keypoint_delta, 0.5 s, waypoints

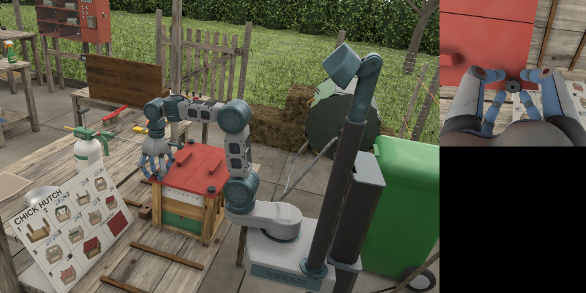R -192 688 1097, 0 100 0, -85 0 -52, 48, tips 0 -33 158, 34 0 158, 0 33 157, -33 0 157. Base. Camera 950, 4 45 89, 100 -8 0

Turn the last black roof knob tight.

R499499500440500532562501467t500500500i500500500m500500500r500500500 B500500500
